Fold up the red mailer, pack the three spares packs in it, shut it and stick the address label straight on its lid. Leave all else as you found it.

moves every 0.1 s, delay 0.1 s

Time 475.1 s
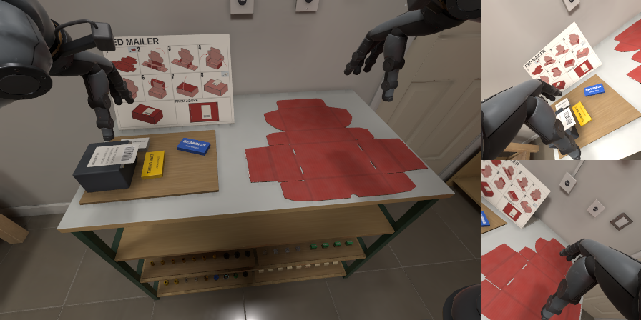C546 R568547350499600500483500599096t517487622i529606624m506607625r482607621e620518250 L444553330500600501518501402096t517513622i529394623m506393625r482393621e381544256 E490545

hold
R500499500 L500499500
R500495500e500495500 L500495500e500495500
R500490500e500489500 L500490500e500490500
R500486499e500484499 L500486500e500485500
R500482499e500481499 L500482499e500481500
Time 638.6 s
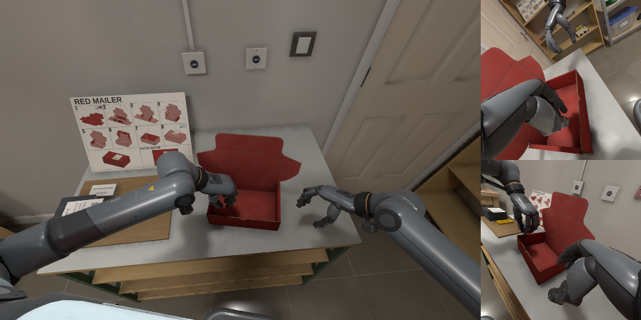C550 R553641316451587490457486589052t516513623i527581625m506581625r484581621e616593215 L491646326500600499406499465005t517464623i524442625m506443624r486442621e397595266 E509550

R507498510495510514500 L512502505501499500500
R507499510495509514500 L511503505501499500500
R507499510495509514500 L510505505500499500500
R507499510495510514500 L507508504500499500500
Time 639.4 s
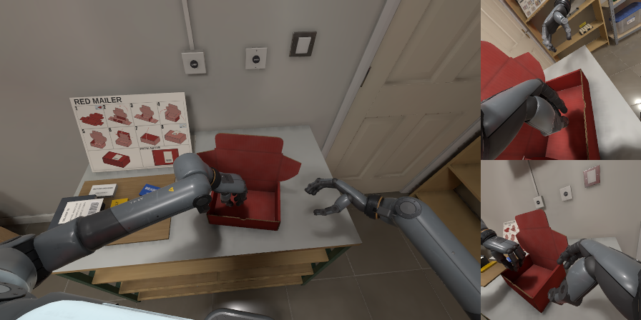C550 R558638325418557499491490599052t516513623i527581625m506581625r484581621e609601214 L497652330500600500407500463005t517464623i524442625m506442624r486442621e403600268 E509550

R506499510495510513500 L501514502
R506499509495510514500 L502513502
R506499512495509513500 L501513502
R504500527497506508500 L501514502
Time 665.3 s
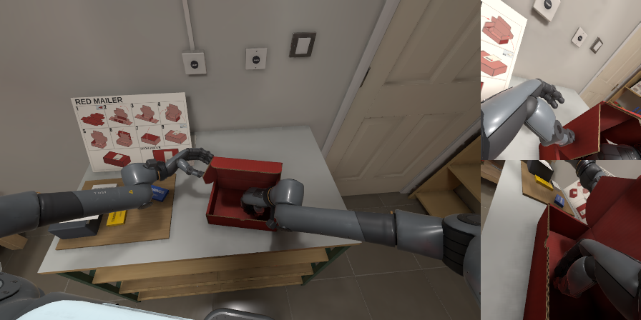C550 R512673333501600500417501556006t516534623i524556624m506558624r486560621e599586275 L473640360593534490490501401059t517492624i527416625m506416625r484416621e390576277 E509550

Rm500501501
Rt501501500 L505500501t501504500
L513497499
L518495498500500500500t500498500i500502500m500501500r500501500
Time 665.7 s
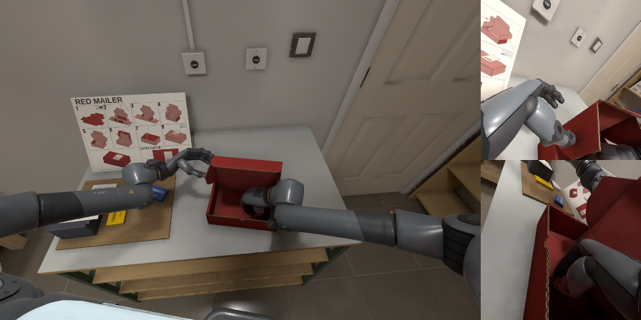C550 R512673333501600500417501556007t516534622i524556623m506559624r486560621e599586274 L476639359593534490489501401062t517494624i527416625m506416625r484416621e390576277 E509550

Rt501502500 L518495500t500496500
Rt501503500 L516496502i500503500m500503500r500503500
L515496504t500496500
L513497504t500496500i500504500m500504500r500504500
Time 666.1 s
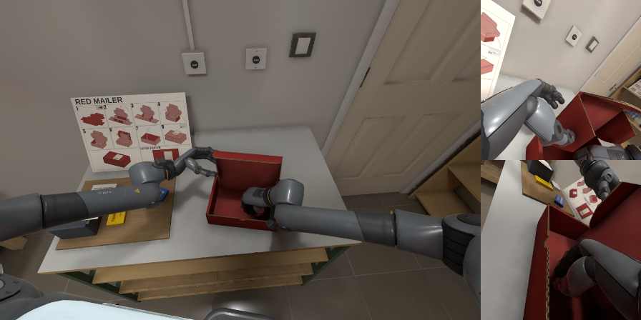C550 R512673333501600500417501556007t516534622i524556624m506559624r486560621e599586275 L482636359593534490489501401055t516490624i527419625m506419625r484418621e391578277 E509550

L509498505t501496500
L507500505t501496500i500505500m500505500r500505500
L506501505t501498500i500501500m500501500r501506500
L506501505t501495499i500502499m500501499
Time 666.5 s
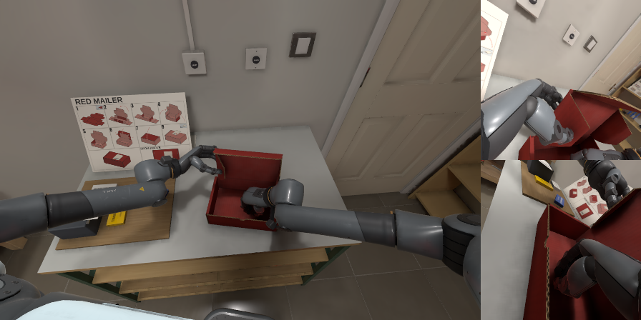C550 R512673333501600500417501556007t516534622i524556624m506559624r486560621e599586274 L485635359593534490489501401047t516486624i526423625m506423625r485424621e392579277 E509550

L506500505i500501500
Rt501502500 L506500505t501494500i500504500m500503500r500504500
L505501505t501495500m500503500
L505501505t501495500i500504500m500503500r500504500
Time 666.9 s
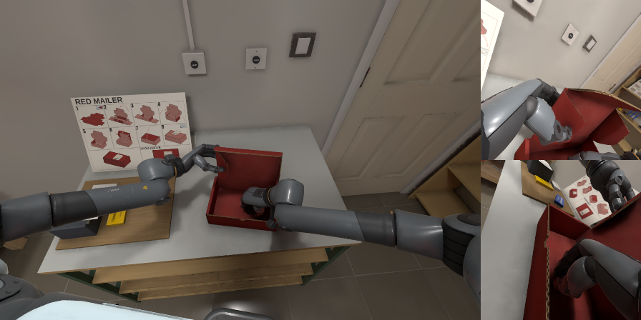C550 R512673333501600500417500556007t516534622i524556624m506559624r486560621e599586274 L488635360593534490489501401039t516481623i526427624m506425624r485429621e393580278 E509550

Lt501495500i500503500m500503500r500503500
L502502504t501495500i500503500m500503500r500503500
Li500503500m500503500r500503500
L502502503t501495500i500503500m500503500r500503500
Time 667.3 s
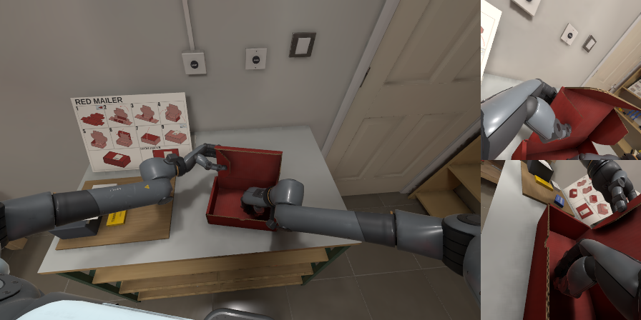C550 R512673333501600500417500556007t516534622i524556624m506559624r486560621e599586274 L489635361593534490489501401032t516478623i526430624m506428624r486432621e393581278 E509550

L502502503i500503500m500503500r500503500
L502502504t501495499i500503499m500503499r500503500
L502502504t501495499i500503499m500503499r500503500
Li500503500m500503500
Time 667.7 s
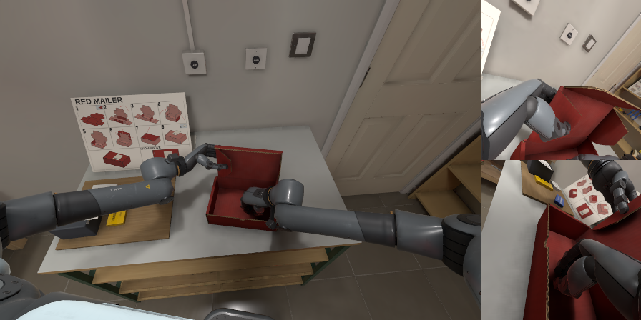C550 R512673333501600500417500556007t516534622i524556624m506559624r486560621e599586274 L489634361593534490489501401025t516474623i525433624m506432624r486436621e393581278 E509550

L501502503
L502502503t501495499i500503499m500502500r500501500
L502502504t501493499i500505499m500502500r500502500
L502502504t501492499m500503500
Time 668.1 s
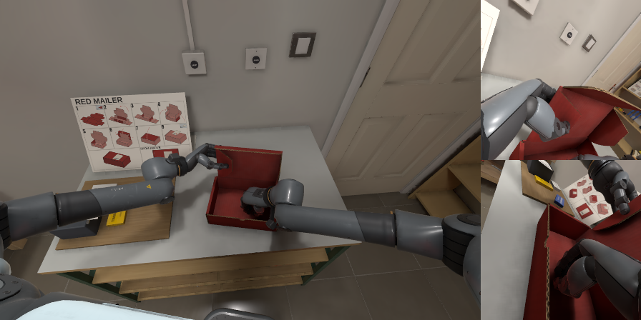C550 R512673333501600500417500556007t516534622i524556624m506559624r486560621e599586274 L490635361593534490489501401021t516472623i525436624m506435624r486438621e394581279 E509550

Lt501492499i500504500r500502500
Lt501492498i500505499m500503499r500502500
Lt501491498i499507498m500503499r500503500
Lt501491498i499507498m500503499
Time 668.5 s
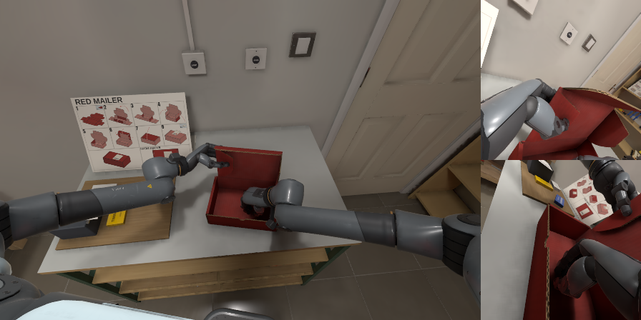C550 R512673333501600500417500556007t516534622i524556624m506559624r486560621e599586274 L490634361593534490489501401010t517465622i525440623m506439623r486441621e394582279 E509550

Lt501492498i500506499m500503500
Lt501492498i500506499m500503500r500502500
Lt501491497i499507498m500503499r500502500
L499503502t501489496i499508497m500504499r500503500
L497503502t501488496i499509497m500504499
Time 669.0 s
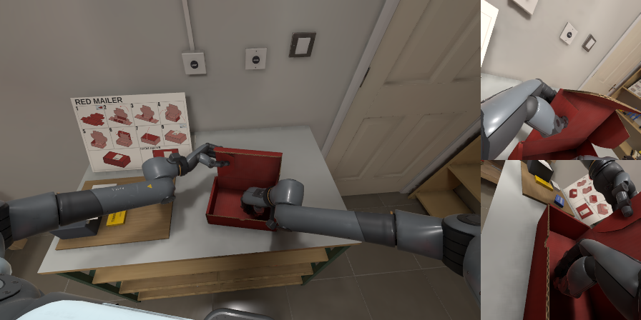C550 R512673333501600500417500556007t516534622i524556624m506559624r486560621e599586274 L490634361593534490489501401005t517463622i525442623m506442623r487443621e394582279 E509550

L496502502t501487496r500504498
L495502502t501488496i499508498r500505498
Rt501503500 L494503502t500493498i500504499m500502500r500502499
L493503502t500499500i500500499m500500499r500500501
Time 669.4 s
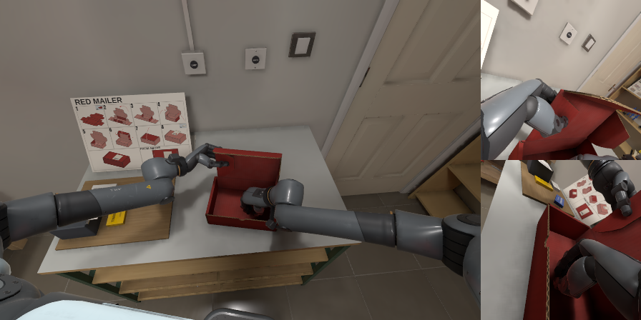C550 R512673333500600501417500556007t516534622i524556624m506559624r486560621e598587274 L489634360594534490489501401004t517463622i524443624m506442623r487444621e393581278 E509550

L493503503t500500499m500500499
L493502502t500500499i500499500m500499500r500499500
Rt501502500 L493502502i500501500m500501500r500500499
L491502502i500499500m500499500r500500499
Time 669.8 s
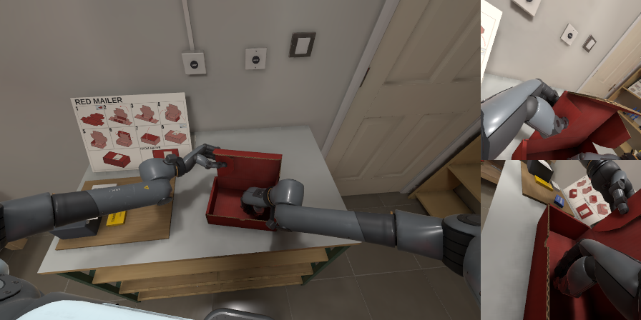C550 R512673333501600500417500556007t516535623i524556624m506559624r486560621e599586274 L487634360593534490489501401009t516466622i525441624m506441624r486442622e392580277 E509550

L488502502t501503500i500495500m500494500r500496499
Rt501501500 L486502502t501512501i501487501m500490500r498481500
L482503504t501507501i501492500m500492500r499487499
L475505507t500512501i501492501m500491501r499490499
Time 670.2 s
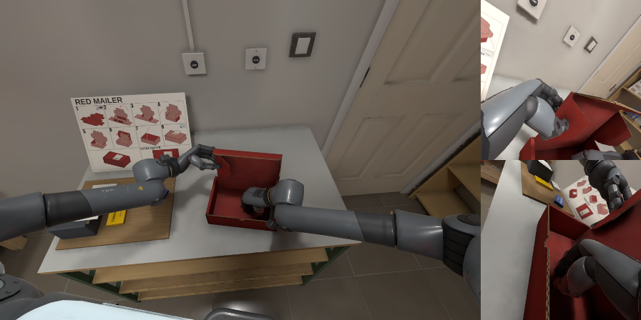C550 R512673333501600501417500556007t516534622i524556624m506559624r486560621e599587274 L482635360593534490490501401024t517473623i525432624m506433624r485430622e390577277 E509550

Rt501503500 L475506508i501495500m500493500
L487504506t500505500m500495500
Rt501504500i500501500 Lt500501500i500498500m500498500
hold
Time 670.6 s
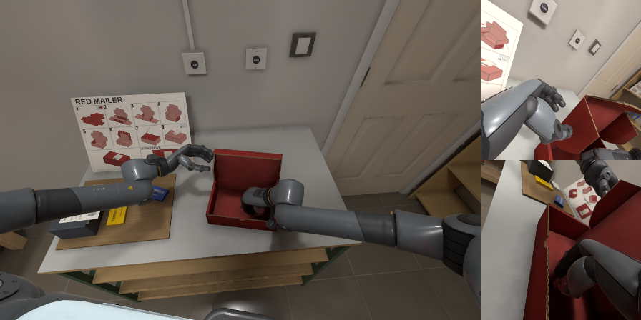C550 R512673333501600500417500556007t516534622i524556624m506559624r486560621e599586274 L474636361593534490489501401039t517482623i526426624m506426624r485425621e390574278 E509550

Rt501503500i500502500 Li500499500
hold
Rt501502500
Rt501503500 L500503503
hold
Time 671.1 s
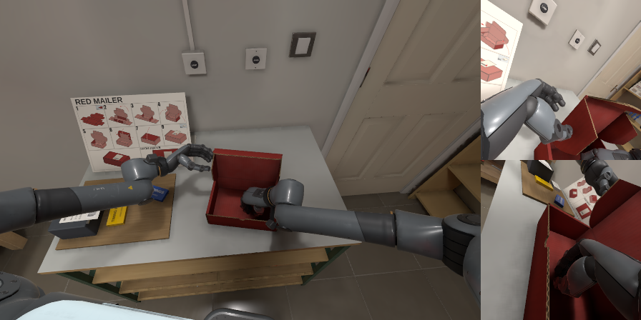C550 R512673333501600500417500556007t516535623i524558623m506559624r486560621e599586274 L475636361593534490489501401040t517481623i526425624m506425624r485425621e390574278 E509550

L500503503
hold
hold
R502496495 L491500496500500504500t500502500i500498500m500497500r500498500
R502474491t501502500r500501500 L481498489500500508500t500503500i500497500r500497500
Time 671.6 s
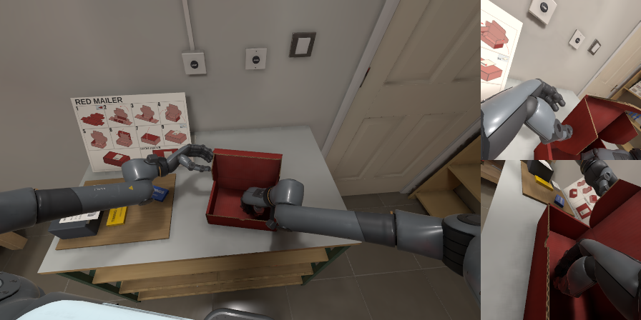C550 R513672330502600499417502556006t516537623i525558624m506559624r486560621e600586273 L473636360593536490489501401041t517482623i526425624m506425624r485424621e388573276 E509550

R502454491t501495501i500505501m500504500r500504500 L477496484501501509500t500505500i500496500m500495500r500496500
R506450487t500494501r500503500e523472496 L478495481502501509500t500503500m500498500r500498500
R512455487501500501500t500489501i501509501m500508500r499507500e523470494 L478497484502501511500t500504500i500496500m500496500r500496500
R519463489501498502500t500496500i500503500m500502500r500502500 L478500490502501512500
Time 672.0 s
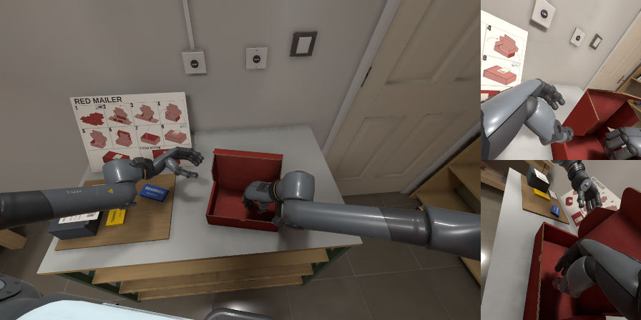C550 R517651326500600501417499556020t517529624i525565625m506566624r486566621e610576271 L462635353585552491489501401051t517487623i527420624m506419624r484419621e383563269 E509550

R530478492501496503500t500493500i501506500m500506500r499506500 L478504497502502513500
R541491492501495504500t500498500i500502500m500502500r500501500 L478507501503503515500t500502500i500498500m500498500r500498500
R546496492502494505500t500493500i501507500m500507500r499506500 L478507502503503516500t500503500i500497500m500498500r500498500
R544497492503493506500t500497500i500502500m500502500r500502500 L478506500503503515500r500498500
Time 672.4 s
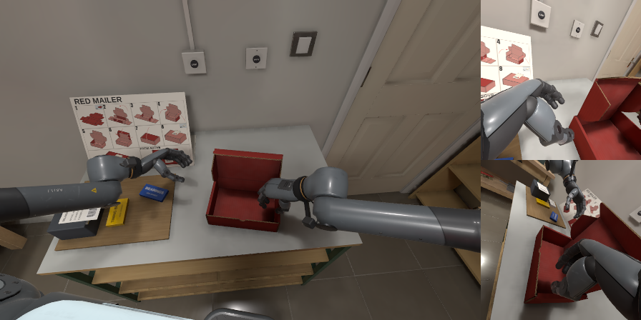C550 R531646322494600504414493550028t517525624i526569625m506569624r485569621e621562260 L453638352573568491485502401056t517489623i527417624m506417624r484417621e381556267 E509550

R535499496502495504500t500493500i501506500m500506500r499507500 L481504500503502513500
R524500501501496503500t500494500i500505500m500505500 L486503500502502510500
R520502503500496502500m500505500r500505500 L488502501501502508500
R519503507501497502500t500498500m500502500r500502500 L487502502502501508500t500502500i500498500m500497500r500497500
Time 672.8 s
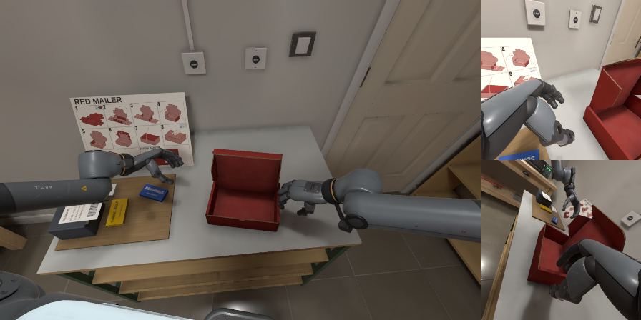C550 R544646322488599506411486544041t517518623i526575625m506576624r485576621e623549259 L445639352560579491482503402058t517490623i527416624m506416624r484416621e381551268 E509550

R516507515501496502500t500496500i500504500m500504500r500504500 L486502501502501510500
R511510520500494502500m500503500e498525502 L486502499502502511500t500502500r500498500
R510512525500494503500e497537500 L486501500502502511500
R514514532501493504500t500496500i500503500m500503500r500503500e492539505 L482502501503502513500
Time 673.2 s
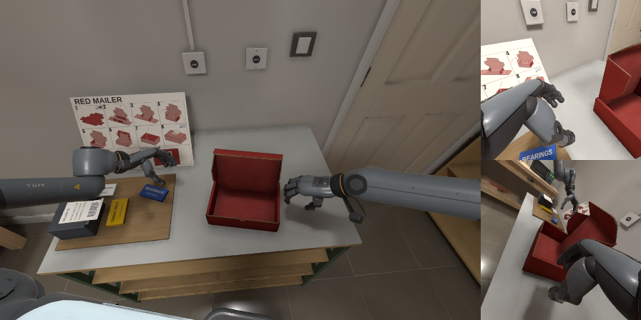C550 R550651332483598506408482536049t517514624i526579625m506579625r484580621e622556261 L437640353545589493479503402062t517493623i527414624m506414624r484414621e381547268 E509550

R515516537501492504500i500503500m500503500r500503500 L479503501503503515500t500503500i500497500m500498500r500498500
R514517538502492504500t500494500i501506500m500506500r499506500 L477504501503503516500
R512517538502493504500t500495500m500505500 L477504502503503516500r500498500
R504517537501495503500 L478509500503503516500
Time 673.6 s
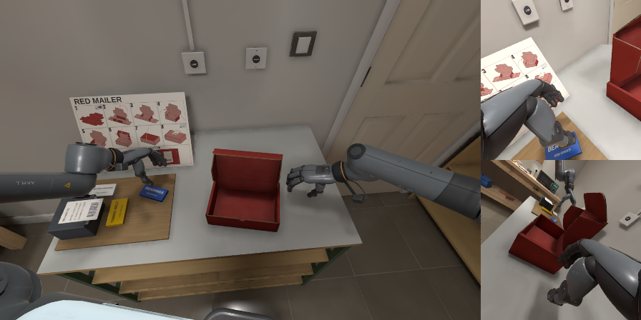C550 R555657346477597506406476526059t517509624i527585625m506585625r484585621e613572267 L428642353525597496475502403067t517495624i527412624m506412624r484412621e381541268 E509550

R492517536501496502500 L478514500503503516500t500503500i500498500m500497500r500497500
R479516536e455515534 L477519500503503515500
R474514531 L480518501503502513500t500502500i500498500
R483507519 L488511500502501508500
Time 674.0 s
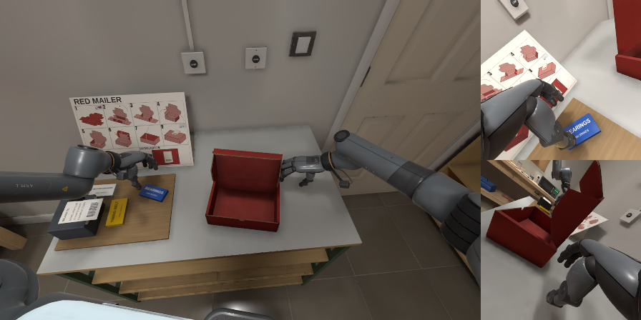C550 R547663361474596505406473522062t517508624i527586625m506586625r484586621e594580281 L418649353502600500471501404071t516497624i528410625m506409624r483409621e382543269 E509550

hold
hold
R502500499
hold
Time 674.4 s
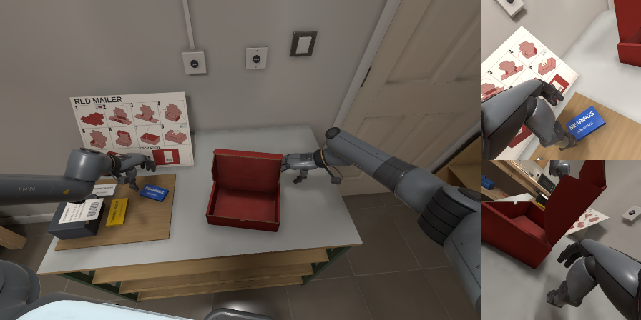C550 R546664363475597506406474522062t517508624i527586625m506586625r484586621e592580282 L417649354500600501470501405072t516497624i528409625m506409624r483409621e381543270 E509550

hold
R499500499 L499500499
R500499497 L499499497
hold
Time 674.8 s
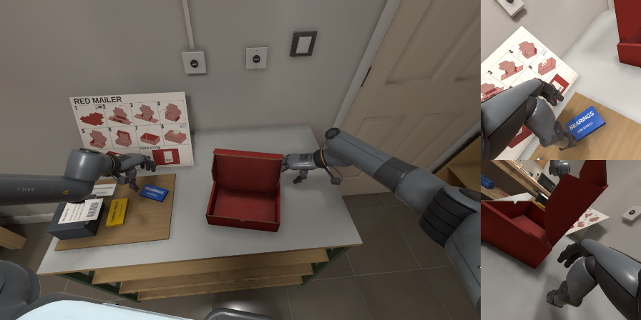C550 R546664362475597506406474522062t517508624i527586625m506586625r484586621e594580281 L417649353500600501470501405072t516497624i528409625m506409624r483409621e382543268 E509550

L501499499
hold
hold
hold
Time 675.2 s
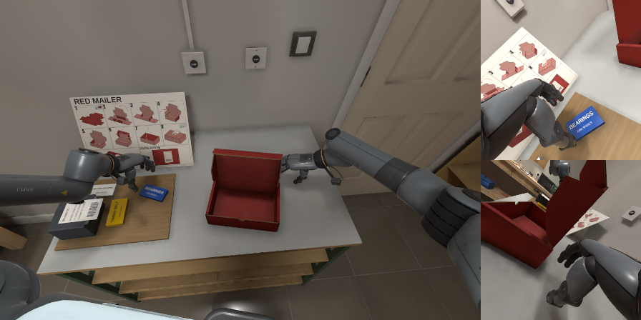C550 R546664362475597506406474522062t517508624i527586625m506586625r484586621e594580281 L417649353500600501470501405072t516497624i528409625m506409624r483409621e381543269 E509550

Le499501498
Le498505496
Le497506494
Le497509493
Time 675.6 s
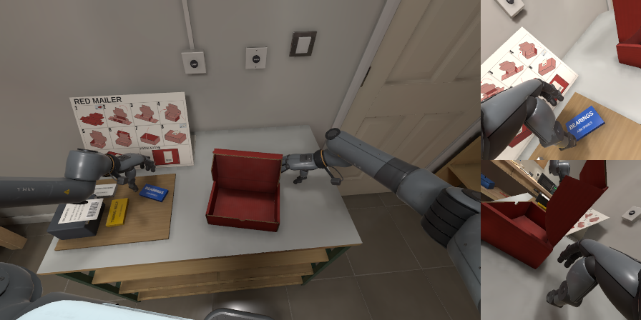C550 R546664362475597506406474522062t517508624i527586625m506586625r484586621e593580281 L417649353500600501470501405072t516497624i528409625m506409624r483409621e381544267 E509550

Le497509493
Le497508493
Le497508493
Le497510493
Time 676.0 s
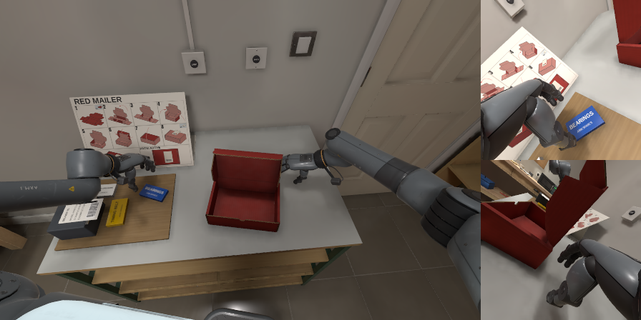C550 R546664362475597506406474522062t517508624i527586625m506586625r484586621e594580281 L417649353500600501470501405072t516497624i528409625m506409624r483409621e379548264 E509550

Le498510493
Le498510495
hold
hold
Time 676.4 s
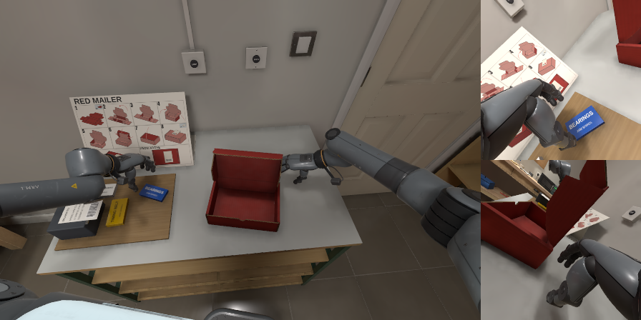C550 R546664362475597506406474522062t517508624i527586625m506586625r484586621e594580281 L417649353500600501470501405072t516497624i528409625m506409624r483409621e379551262 E509550

hold
L503510499
L506520498t500499500i500501500r500502500
L508525497t500495500i500503500m500502500
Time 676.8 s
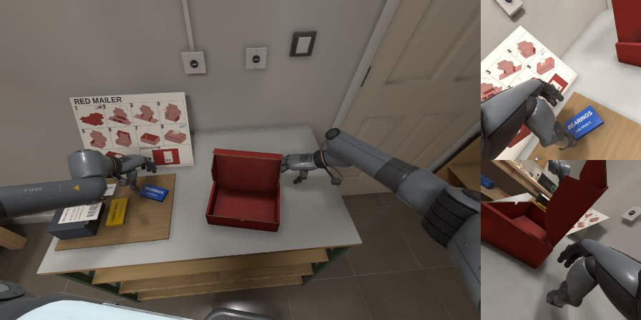C550 R546664362475597506406474522062t517508624i527586625m506586625r484586621e594580281 L418653353500600501470500405072t516497624i528409624m506409624r483409621e379555262 E509550

L507524498t500498500i500501500
L505524499m500501500
L503524500t500499500i500502500m500502500r500502500
L502526499t500496500i500503500m500501500
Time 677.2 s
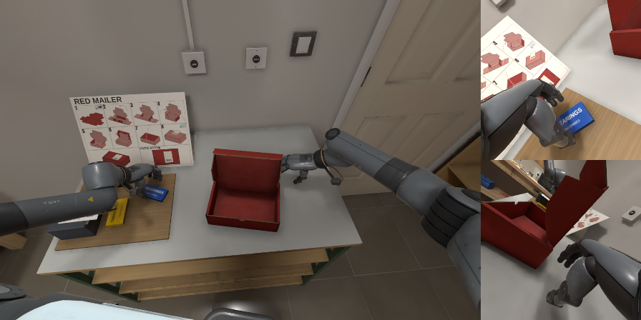C550 R546664362475597506406474522062t517508624i527586625m506586625r484586621e594580281 L420664352500600500470500405067t517495624i527411624m506411624r484411621e381566262 E509550

L500524499t500499500i500502500m500502500
L500514500
hold
L500502499
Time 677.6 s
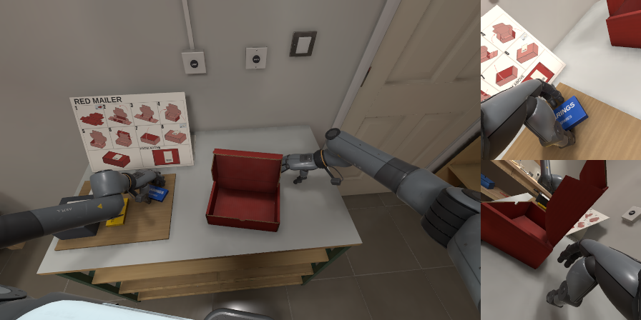C550 R546664362475597506406474522062t517508624i527586625m506586625r484586621e594580282 L421670352500600501470501405064t516494624i527413624m506413624r484412621e382571262 E509550

Lt500497500i500502500m500503500r500503500
Lt501493500i500504500m500502500
Lt501486500i499508500m500504500
Lt501481499i499510500m500505500
Lt501485499i500507500m500505500
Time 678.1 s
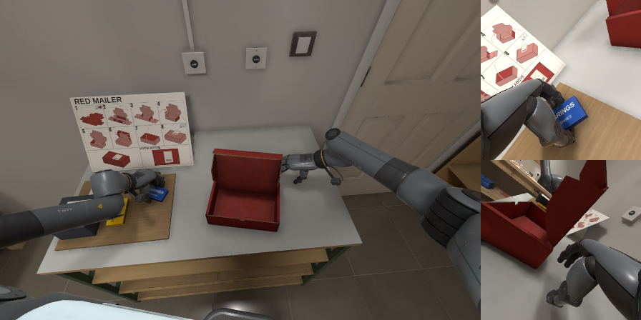C550 R546664362475597506406474522062t517508624i527586625m506586625r484586621e593580282 L421670352500600501470501405055t517489624i527419625m506416624r484415621e382571263 E509550

Lt501491499i500505500m500505500r501508500
Lt501497500i500503500m500502500
Lt500499500i500501500m500499500r500501500
Lt500501500i500499500m500497500r499494500
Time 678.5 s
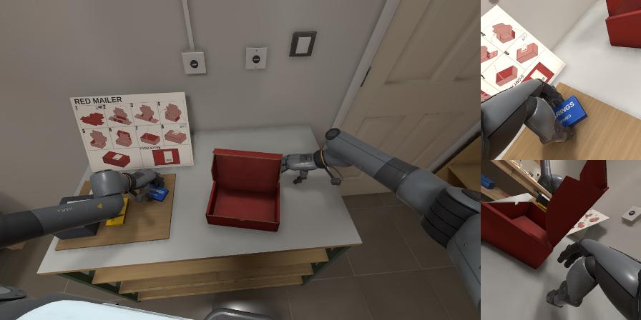C550 R546664362475597506406474522062t517508624i527586625m506586625r484586621e593580282 L421670352500600501470501405047t517485624i526422625m506420624r485421621e382571262 E509550

Lt500501500i500498500m500496500r499493500
Lm500499500r500496500
Lm500501500r500500499
Li500501500m500502500r500503500
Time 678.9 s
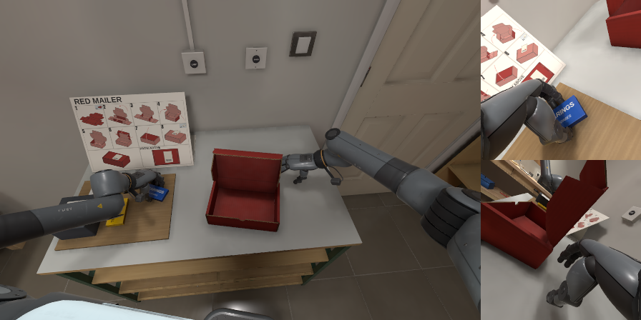C550 R546664362475597506406474522062t517508624i527586625m506586625r484586621e593580282 L421670352500600501470501405050t516485623i527420625m506418624r484415621e382571262 E509550

Lm500503500r500505500
Li500503500r500503500
Lt501497500i500502500m500500501r501506500
Lt501490499i500505500m500501500r501506500
Lt502482497i499509499m500503499
